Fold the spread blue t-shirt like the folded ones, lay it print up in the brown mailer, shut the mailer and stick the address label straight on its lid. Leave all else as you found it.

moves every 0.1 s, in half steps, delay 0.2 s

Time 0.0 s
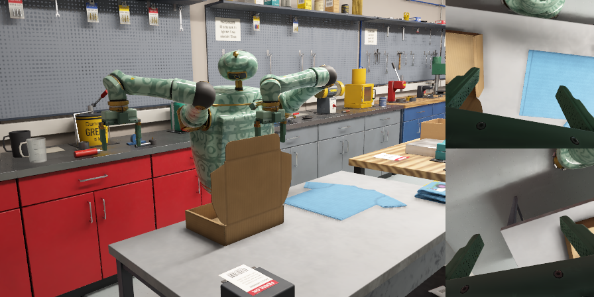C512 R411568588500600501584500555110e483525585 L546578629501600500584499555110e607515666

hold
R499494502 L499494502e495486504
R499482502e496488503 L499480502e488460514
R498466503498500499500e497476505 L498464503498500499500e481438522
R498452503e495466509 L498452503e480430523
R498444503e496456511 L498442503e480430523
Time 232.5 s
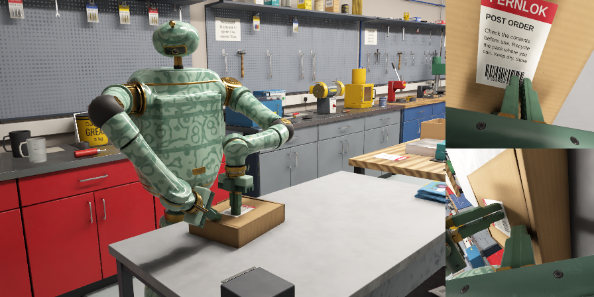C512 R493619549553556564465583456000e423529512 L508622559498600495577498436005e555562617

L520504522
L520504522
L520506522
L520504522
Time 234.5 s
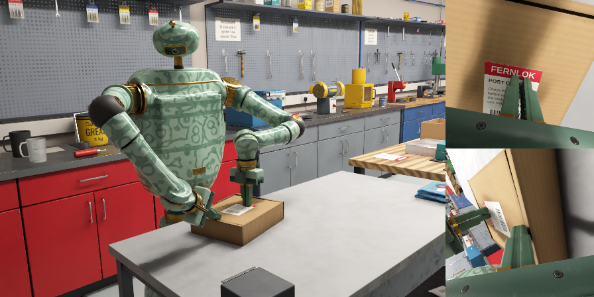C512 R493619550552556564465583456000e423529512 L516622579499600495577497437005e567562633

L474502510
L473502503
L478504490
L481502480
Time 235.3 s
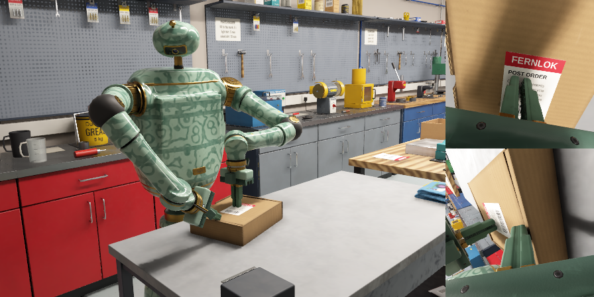C512 R493619549552557564464582456000e423529512 L508622578499600496577498436005e564563628

R501504503 L484502480
L484502480
L485500478
L482500479
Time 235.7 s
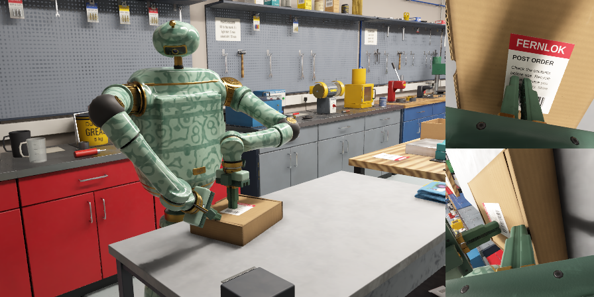C512 R493619549552557564464582456000e423529512 L505622574499600496577498437005e561563623

L484502480
L484502480
L484502480
L484500480
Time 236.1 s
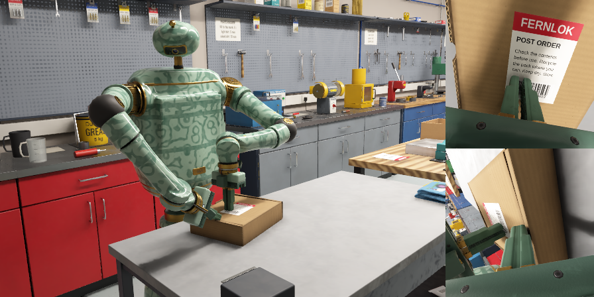C512 R493619549552556564464583456000e423529512 L501622570499600496577498436005e557563619

L485502482
L488502484
L491502488
L494502490
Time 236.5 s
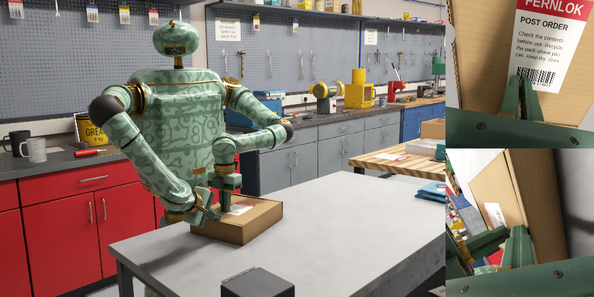C512 R493619549552556564464583456000e423529512 L498622566499600496577498437005e553563615

hold
hold
hold
hold
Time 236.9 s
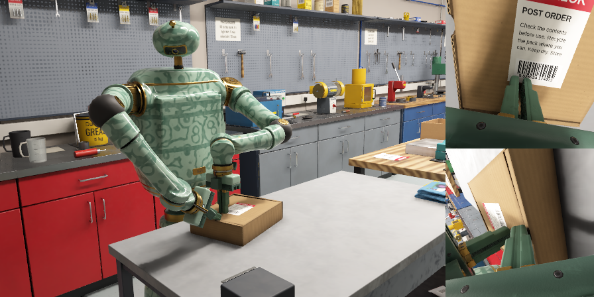C512 R493619549552556564464583456000e423529512 L497622564499600496577498436005e552562614

L499498502500494500500
L501494503500486500500
L506492510
L510490519
L517492530
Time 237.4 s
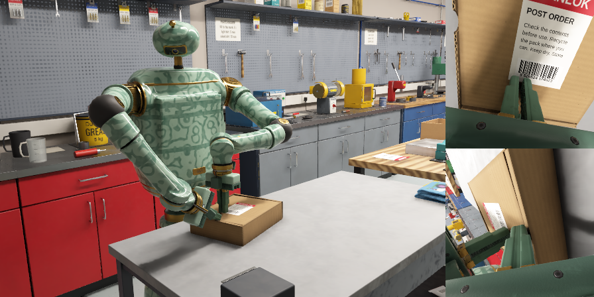C512 R493619549552556564465583456000e423529512 L497621565499600496581498441005e553562614

L523494540
L530498549
L534500553
L534502553500500500500
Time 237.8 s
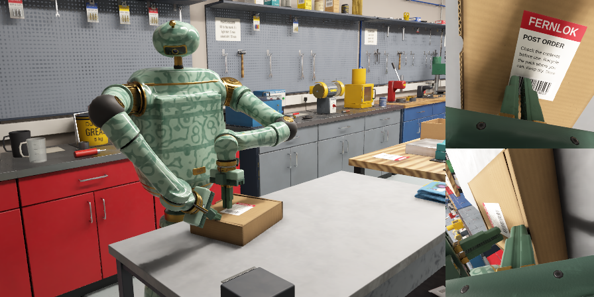C512 R493619549552556564464583456000e423529512 L502620573499600495581498441005e559561620

L531502551
L526506544
L518508533
L512510520
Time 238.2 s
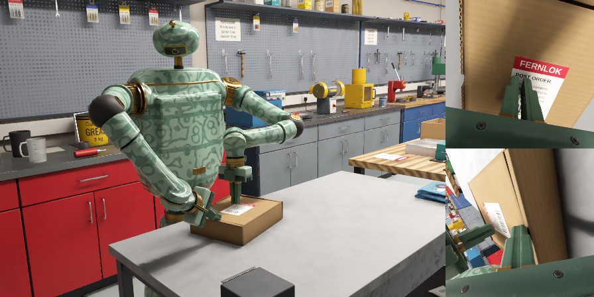C512 R493619549552556564464583456000e423529512 L508620582499600495581498441005e565560628

L507508508
L503504504
hold
hold
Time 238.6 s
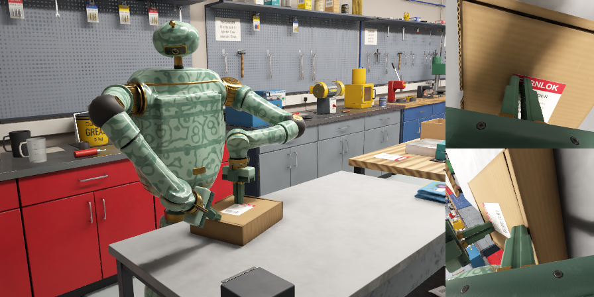C512 R493619549552556564464583456000e423529512 L511622586499600495581498441005e568561633

hold
hold
L500502500
hold
L500504500
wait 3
L500502500
hold
hold
L497504496
L495504493
L493502487
L489502483
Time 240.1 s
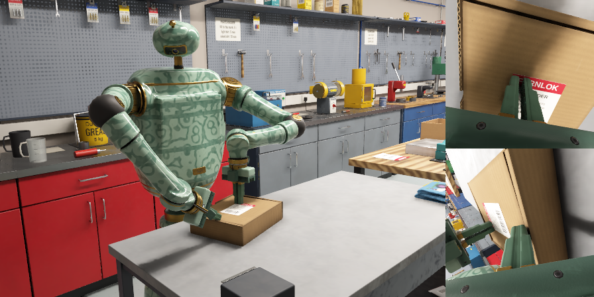C512 R493619549552557564464582456000e423529512 L510622586499600496581498441005e568561633

L486502481
L486502481
R501502503 L487502479
L487502479
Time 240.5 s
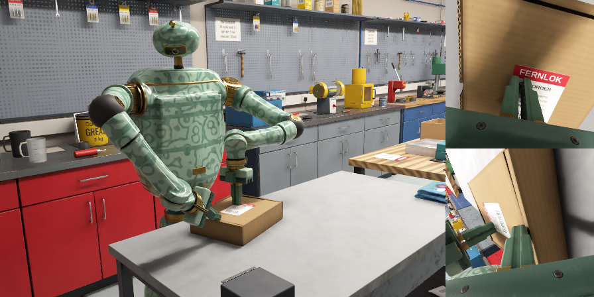C512 R493619549552557564464582456000e423529512 L508622582499600496581498441005e565561629

R502504501 L485502478
L484502480
R501504503 L486502481
L487502479
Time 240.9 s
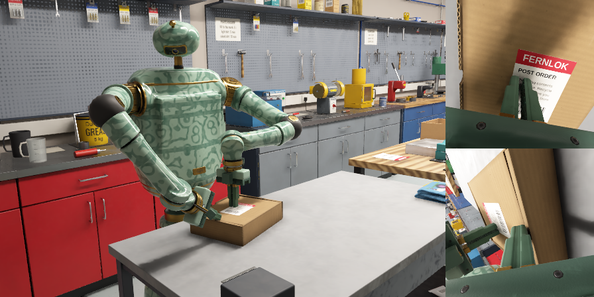C512 R493619549552557564464582456000e423529512 L505622579499600496581498441005e563561626

L486502481
L486502481
L486502481
L487502482
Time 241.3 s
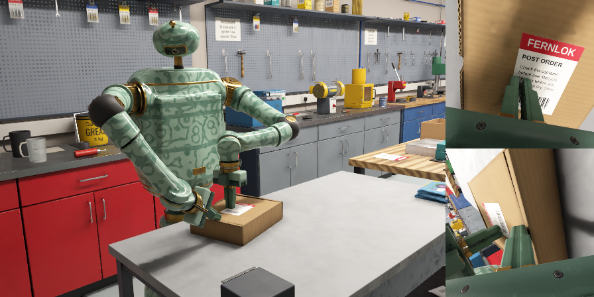C512 R493619549552557564464582456000e423529512 L502622575499600496581498441005e560561622

L490502485
L494502490
L496502495
hold
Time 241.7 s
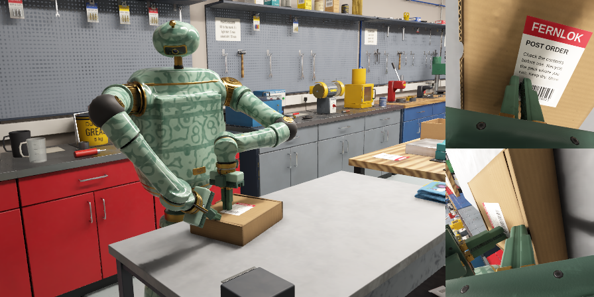C512 R493619549552557564464583456000e423529512 L500622571499600496581498441005e557561618

hold
R502492501 L502490501
R500480500500498500510 L503478502499498502510
R497468494505498496508 L510464506
R491464491507500495507 L516458513500500500517
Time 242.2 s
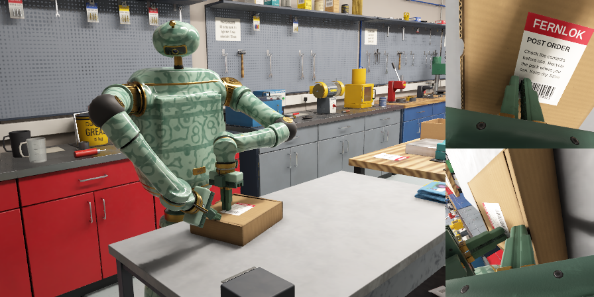C512 R493618549552557564464582456000e423527512 L500621571499600495581498442005e558560618

R488460484508500493500 L524454518
R486460483507500495514 L530452521502500501517
R486460481507500495500 L533454523
R485462482507500495519 L535458524500500500519
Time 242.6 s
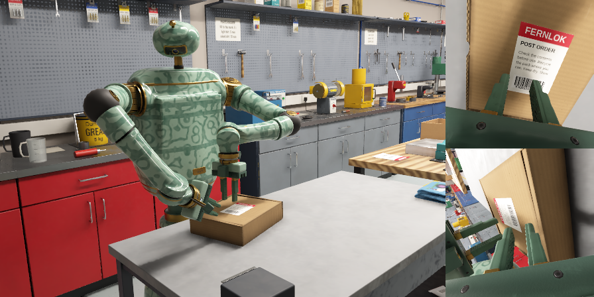C512 R491611547554551567468586460030e418524511 L504612574499600495581498442044e564553620

R486464481506500494500 L538462526
R486466481506500494520 L542464528501500498518
R487468479507500495500 L544466527e529478539
R486470481506500497516 L544468529502500501514
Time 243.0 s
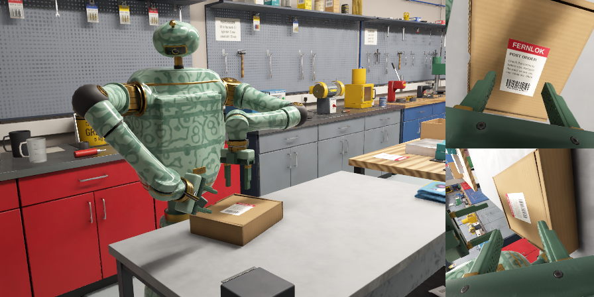C512 R488604543556547569471588463051e412522511 L511604578498600495581498442066e569548625

R486472481505498496500 L544472529
R485472482505498496510 L545472530501500498505
R485474482506500497500 L544474531
R486476483505500496508 L544476531500500500504
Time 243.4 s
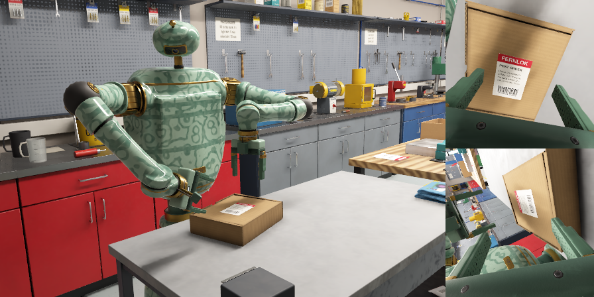C512 R485596538557542571474591467097e406520512 L522596584498600495581499442103e577542637

R488478484505500496500 L546478532
R490478485504500497504 L547480535
R489480487504500497500 L543482533
R491484488504500497500 L538484530
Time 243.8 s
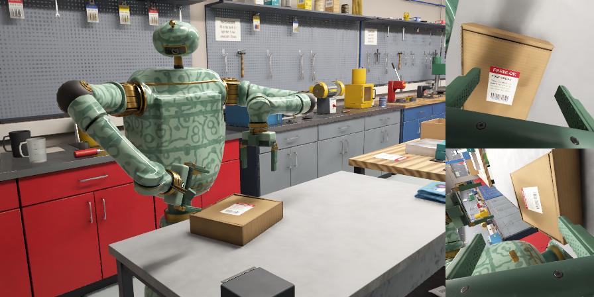C512 R482591534558538572477593471109e402519512 L532591591498600495581498442107e582538649

R493488492 L532488525
R494492494 L524494518
R497496498501500498500 L513498510
hold
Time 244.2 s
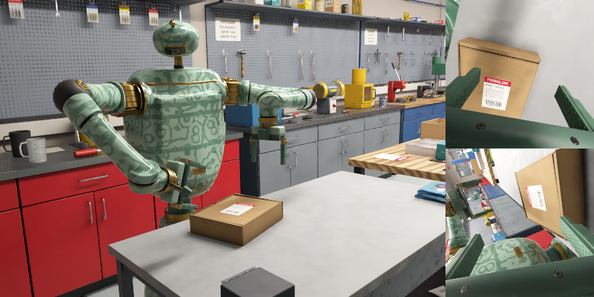C512 R480588532559536573478593472109e400518513 L539588596498600495581498442107e583536657

hold
hold
hold
hold
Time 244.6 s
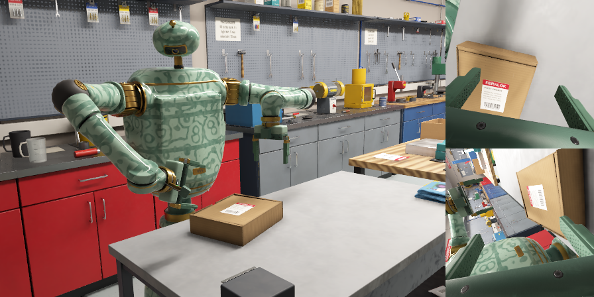C512 R480588532559535573479594473109e400519513 L541588597499600495582498442107e584536659

hold
hold
hold
hold
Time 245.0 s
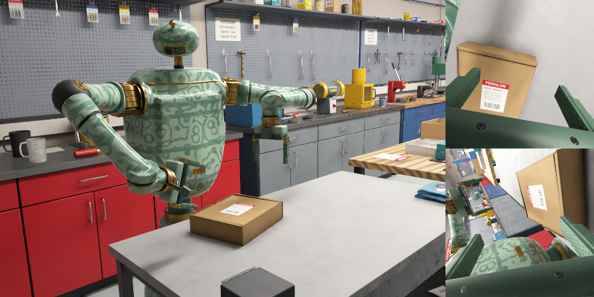C512 R480588532559535573479594473109e400519513 L541588597499600495582498442107e584536659

hold
hold
hold
hold
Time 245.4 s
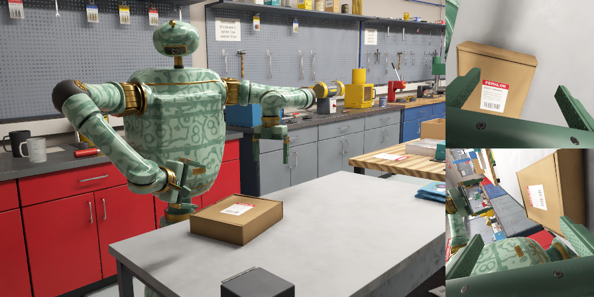C512 R480588532559535573479594473109e400519513 L541588597499600495582498442107e584536658

done
